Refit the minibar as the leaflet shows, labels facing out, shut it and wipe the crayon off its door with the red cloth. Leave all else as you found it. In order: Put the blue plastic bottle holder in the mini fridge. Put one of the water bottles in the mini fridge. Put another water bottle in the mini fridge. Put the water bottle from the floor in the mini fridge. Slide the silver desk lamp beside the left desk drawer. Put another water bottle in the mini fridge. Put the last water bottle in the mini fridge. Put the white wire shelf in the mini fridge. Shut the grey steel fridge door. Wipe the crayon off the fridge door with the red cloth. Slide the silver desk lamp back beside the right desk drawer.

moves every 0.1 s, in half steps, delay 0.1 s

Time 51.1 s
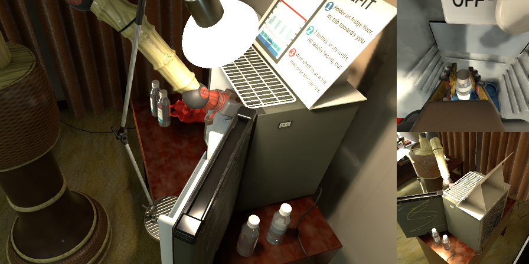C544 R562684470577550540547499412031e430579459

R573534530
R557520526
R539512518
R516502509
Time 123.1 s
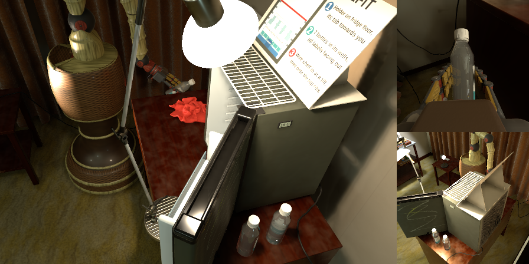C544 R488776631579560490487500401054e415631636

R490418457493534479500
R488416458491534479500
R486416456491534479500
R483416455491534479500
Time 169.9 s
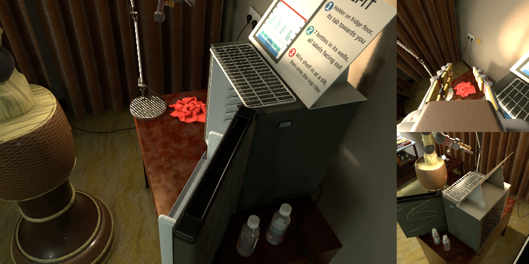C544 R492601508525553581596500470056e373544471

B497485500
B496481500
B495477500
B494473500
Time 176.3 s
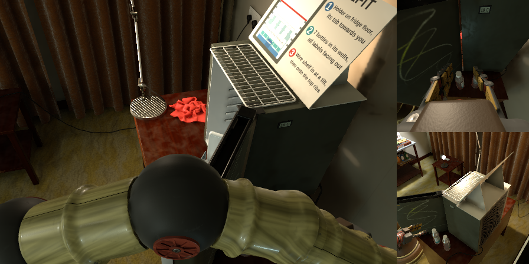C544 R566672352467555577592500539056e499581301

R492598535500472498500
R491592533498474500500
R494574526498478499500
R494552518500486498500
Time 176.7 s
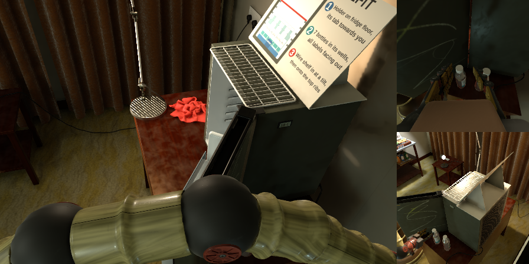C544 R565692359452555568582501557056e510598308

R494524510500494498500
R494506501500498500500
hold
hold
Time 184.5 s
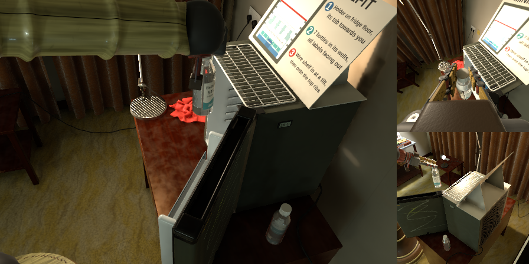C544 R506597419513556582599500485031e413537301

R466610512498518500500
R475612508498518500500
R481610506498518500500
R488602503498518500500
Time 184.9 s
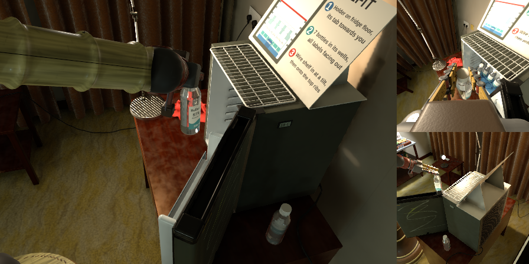C544 R500620422523555580596500472031e414539301

R494588499498518500500
R497582497498516500500
R501578498500516500500
R503578497500518500500
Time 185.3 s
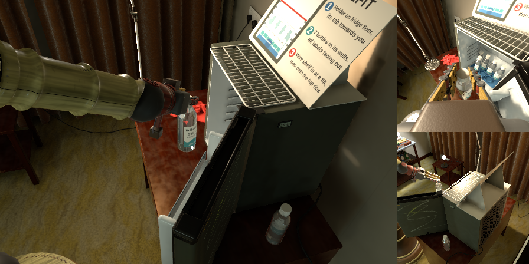C544 R499638424533556576592500461031e416546304

R507578496500520500500
R510580498498520500500
R514582499500522500500
R520586499500526500500
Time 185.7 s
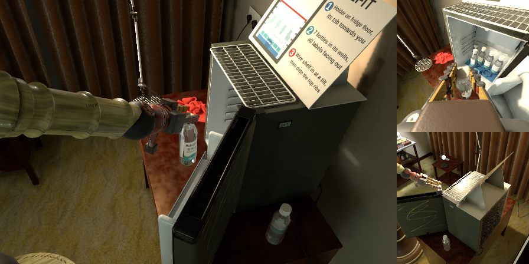C544 R500652424542556572586500450031e416558304

R526594498500532500500
R531596499500538500500e522578542
R532590505501542498500e542520574
R534580513503546497500e549502597
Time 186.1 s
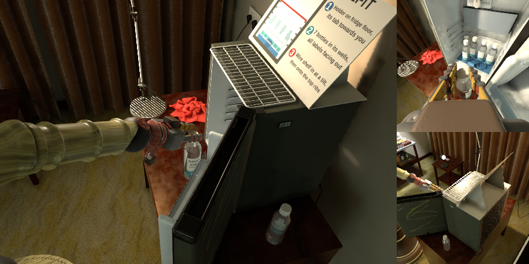C544 R505672424555558560574500432031e417581307

R533594519503550497500e551520613
R523578521503546495500
R513548513501540498500e524530585
R504538509500540500500
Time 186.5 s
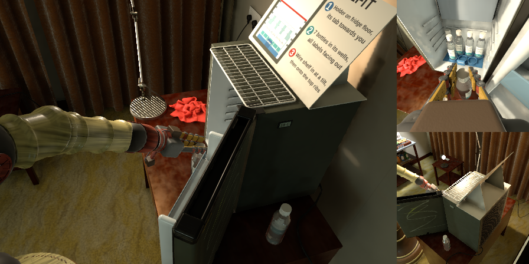C544 R512688429573556540548500412031e425586327

R502536516500540500500
R499534523500540500500
R494532526500540500500
R488524527500540500500
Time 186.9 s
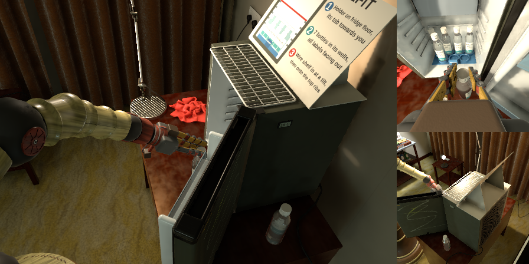C544 R512695432580556520525500403031e427590341

R482520529502538500500e508538597
R480518529502538500500
R480516529502536500500
R481514523500530500500
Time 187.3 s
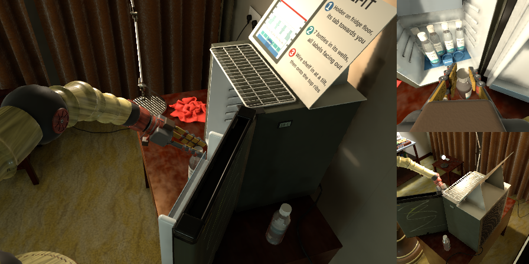C544 R509701440582556494493500400031e429600364

R490504511
R496496499502504500500
hold
hold
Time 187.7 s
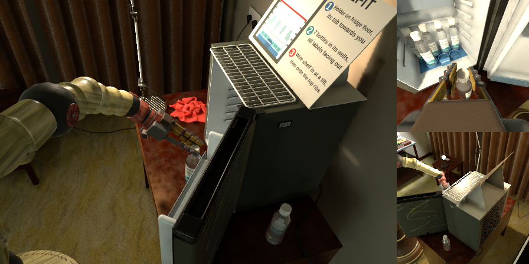C544 R507704442581556486482501402031e429603367

hold
hold
hold
hold
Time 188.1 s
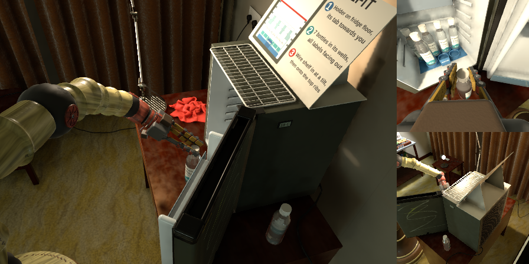C544 R507704442581556486483501402031e429603368

R499494496500500500500
R501494494
R502494489
R501494487
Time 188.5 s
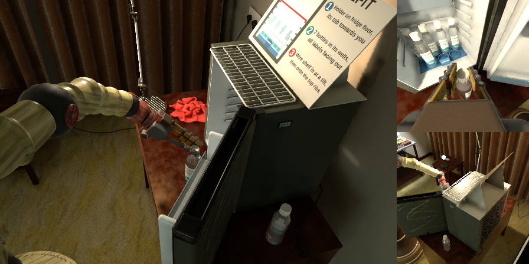C544 R507704442581556486483501402031e429603368

hold
hold
hold
R495498505500508500500
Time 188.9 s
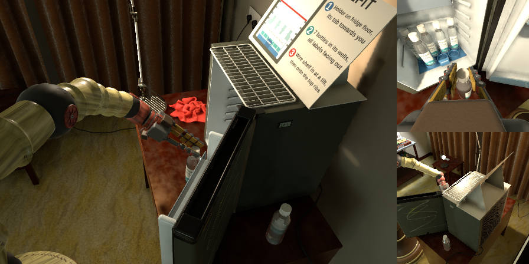C544 R507703441581556486483501402031e429602367

R492500508500514500500
R492500508
R496498501500504500500
hold
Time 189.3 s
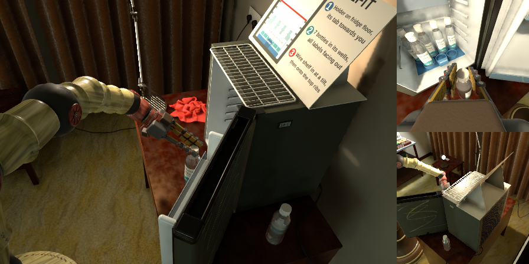C544 R506705443580556480476500403031e429605371

R499492494
hold
hold
R498496500
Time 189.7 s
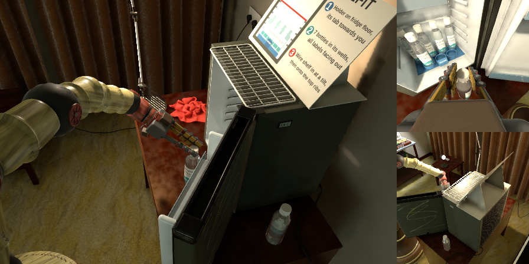C544 R506704442580557480476500403031e429605371

R499496502
R499496502
R498496500
hold
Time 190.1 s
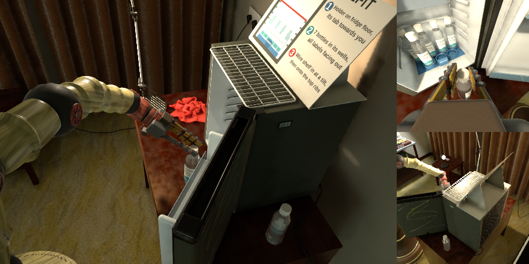C544 R506705443580557480476500403031e429605371

hold
R499504496
R501516496
R501522496
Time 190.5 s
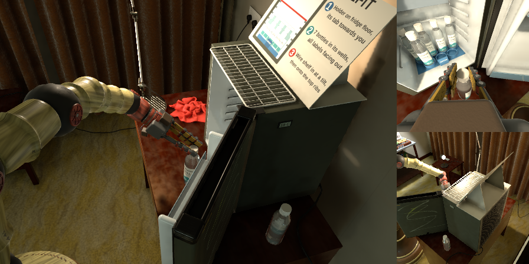C544 R506707443580557480476500403031e429607372

R501518498
R500508498
hold
hold
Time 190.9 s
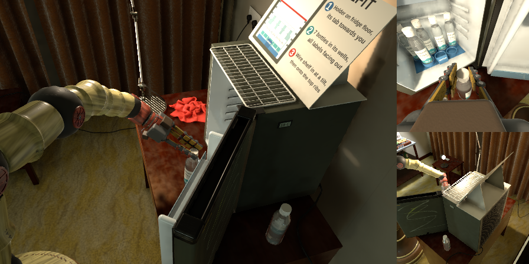C544 R506709443580556480476500403031e430609373

hold
R501502496500500500525
hold
hold
hold
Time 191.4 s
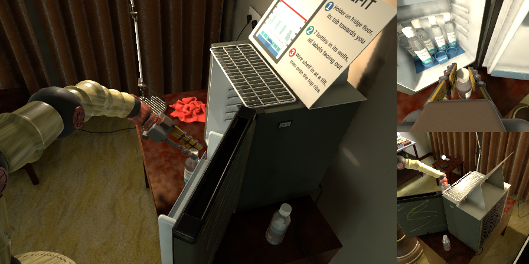C544 R506710443580556480476500403035e430609373

hold
hold
hold
hold
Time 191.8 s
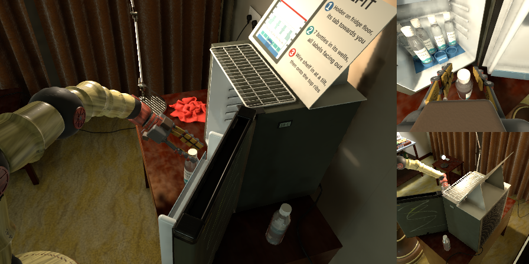C544 R506710443580556480476500403056e430609373

R497492497
R493476497
R485456499500498500500
R480440501500492500500
R477436497500486500500
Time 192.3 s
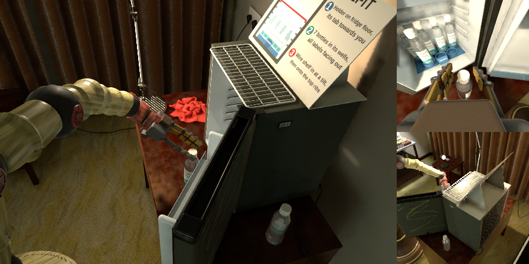C544 R505706444580556481476500403056e429606372

R482454492500478500500
R487476487500470500500
R490492484500464500500
R490492482500464500500
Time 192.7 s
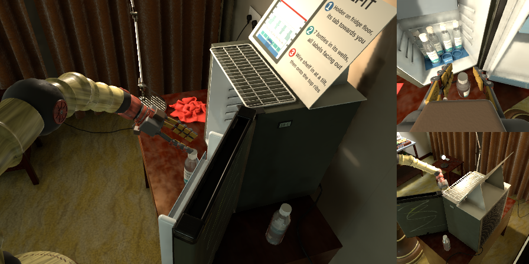C544 R501697442583556496495500400056e425595359

R491494479500464500500
R491496479502464500500
R491498479502464500500
R491498478500464500500
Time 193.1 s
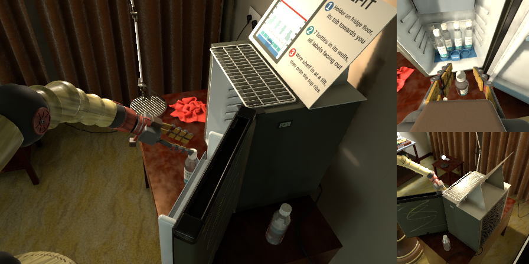C544 R499697439581556518521501402056e423590346

R491498478500464500500
R489498478500464500500
R491498479500464500500
R491498479500464500500
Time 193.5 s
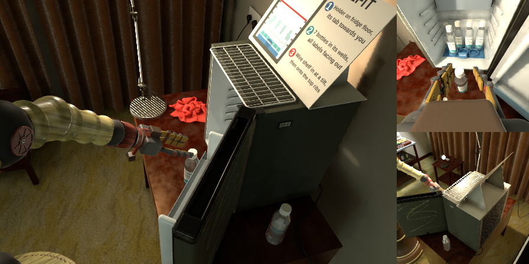C544 R497697435574556538545500411056e422588332

R491498479500466502500
R489498480500468502500
R492496483500474500500
R493498487500482500500
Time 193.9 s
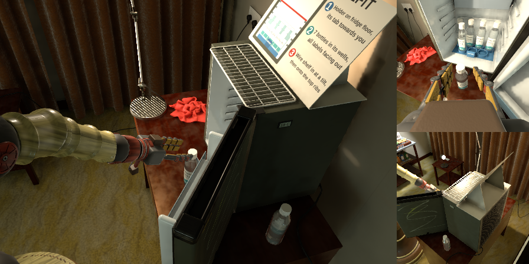C544 R495697432564556553563501422056e423585326

R497496495500490500500
R499498496
hold
hold
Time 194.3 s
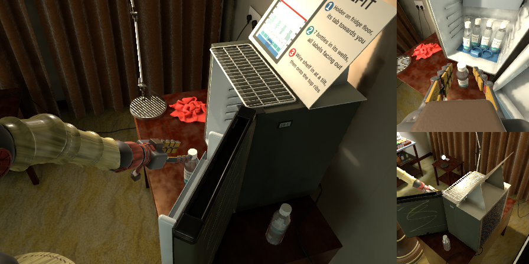C544 R494697430559556558570501428056e423584323

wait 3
R499496496
hold
hold
R511500510502504500500
R520504526502508500500
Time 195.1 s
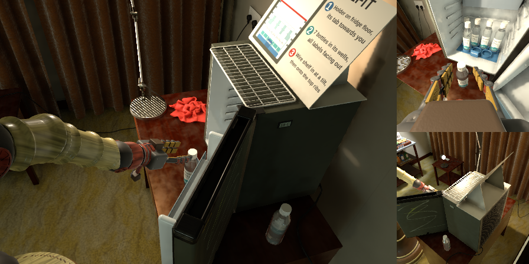C544 R495697431560556558569501428056e423584324

R531514544500512500500
R536520549500514500500
R534530541500512500500
R524538525
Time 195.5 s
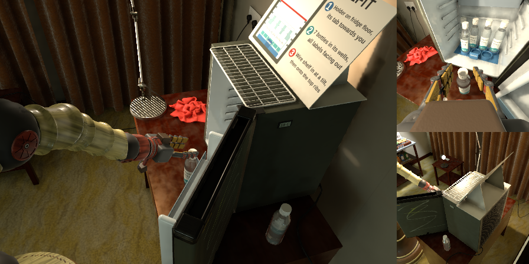C544 R502702441564556552562501422056e428588337

R515538511
R509528504502500500500
R504514501
hold
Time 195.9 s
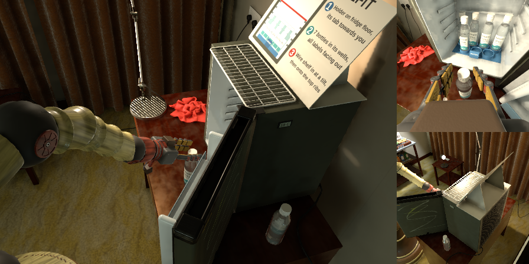C544 R505709443565556551562501421056e430593342

hold
R499498496500500500464
hold
hold
hold
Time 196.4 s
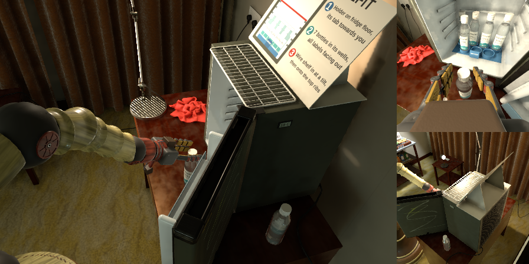C544 R505710443565556551562501421056e430594342

hold
hold
hold
hold
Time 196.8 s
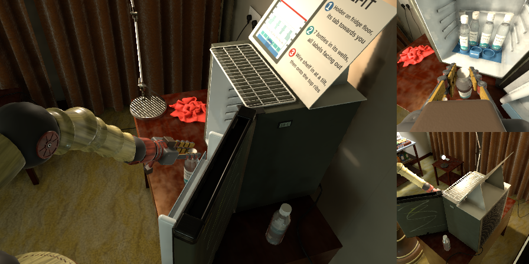C544 R505710443565556551562501421031e430594342

hold
hold
hold
hold
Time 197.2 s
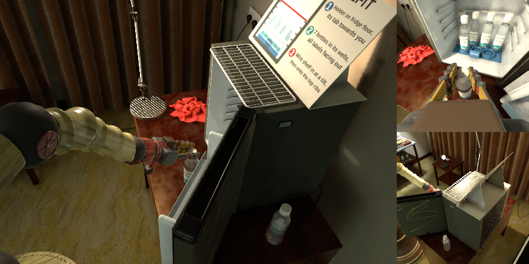C544 R505710443565556551562501421031e430594342

R500492498
R499474496
R499454496
R501442498
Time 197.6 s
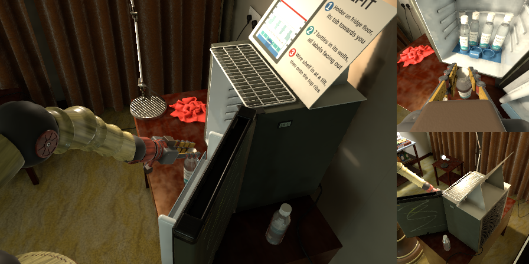C544 R504708443565556551562501421031e430593341

R501446498
R501466498
R500482498
hold
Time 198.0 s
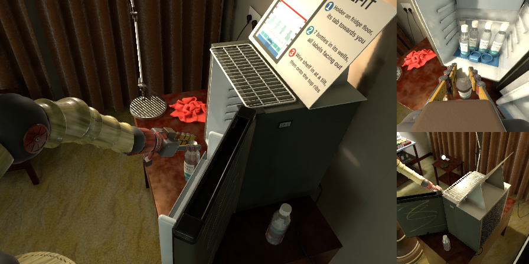C544 R505700443565556551562501421031e429587338

hold
hold
R511488504500506500500
R525482511500514500500
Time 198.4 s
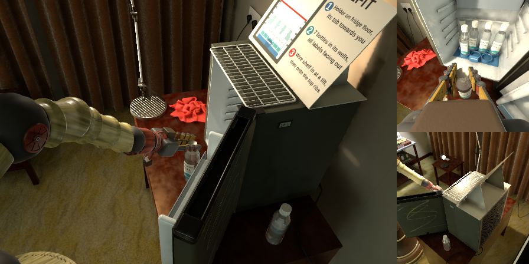C544 R505699443565556551561501421031e429587339

R542472521502524500500
R551468525502530500500
R558462530500532500500
R558462530500532502500
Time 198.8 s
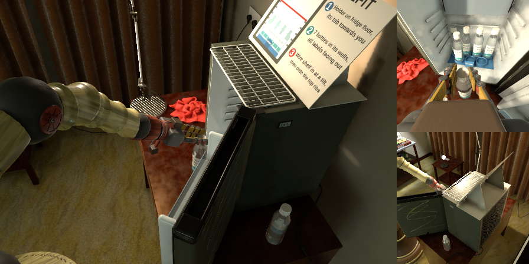C544 R514695448573556539547501412031e432585347

R558462530502534501500
R558462528502534500500
R556462528502532500500
R551464527502530500500
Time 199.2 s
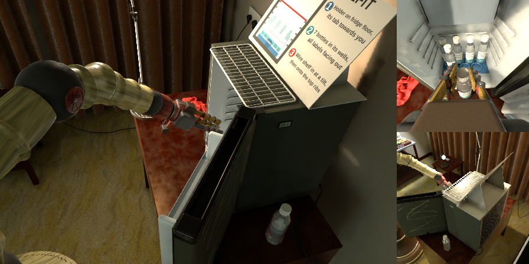C544 R528688456580557519522502402031e438586363

R539472520502524500500
R527478512500516500500
R513484503
R504488499501502498500
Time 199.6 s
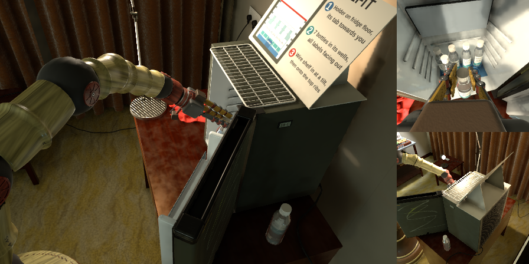C544 R535684459581558508509502400031e442589370

hold
hold
hold
R518492500
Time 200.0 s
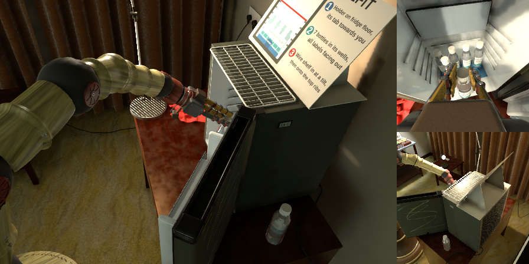C544 R535684459582557509509502400031e441589370

R540488503
R563488506
R578492509
R585498511
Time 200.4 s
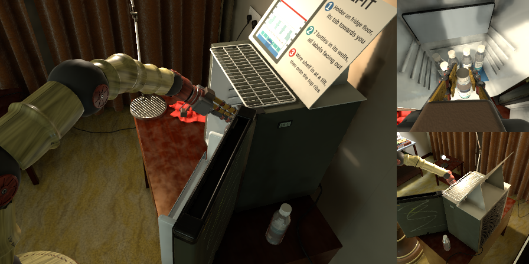C544 R544684461582557508509502400031e445591371

R587508513
R578516510
R566520509
R538524505
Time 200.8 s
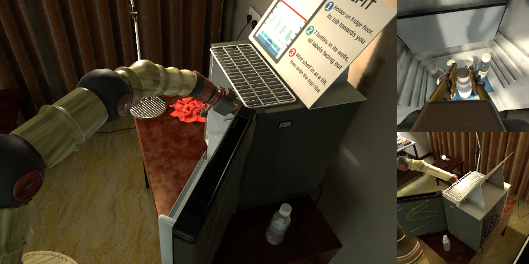C544 R563688464582557508509502400031e457600376

R512526499
R497516497
hold
hold
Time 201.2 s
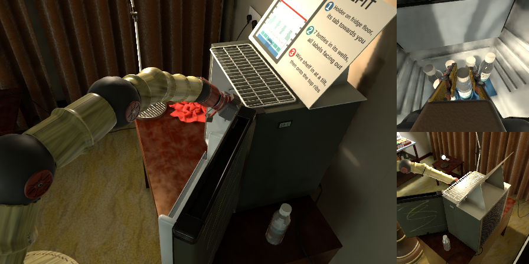C544 R565692464582557509509502400031e458604377

R499494496500500502500
hold
hold
hold
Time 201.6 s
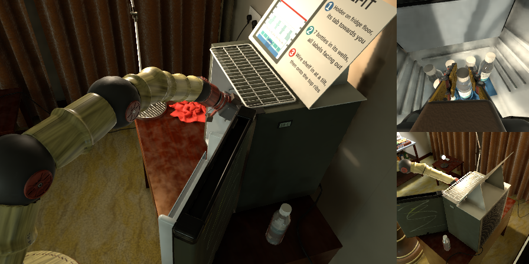C544 R565692464581557509509502400031e458604377

R501496494
R502500491
R502508491
R501514496
R499518496
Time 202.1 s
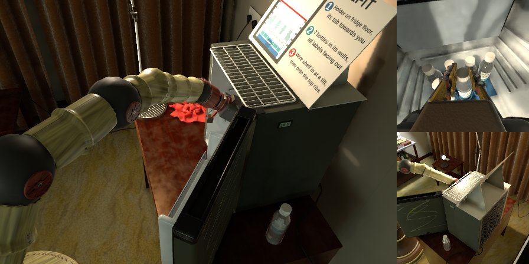C544 R565694463581557509509502400031e459605377

R497516497
R497508497
hold
R500492498
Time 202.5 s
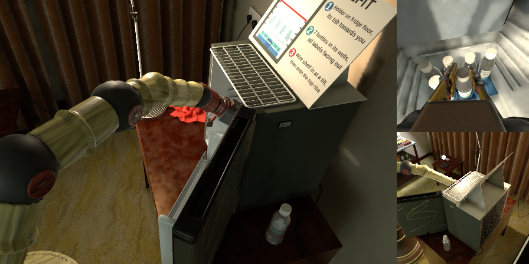C544 R565698464582557508509502400031e459607378

hold
hold
R499500496
R499508496501500498517
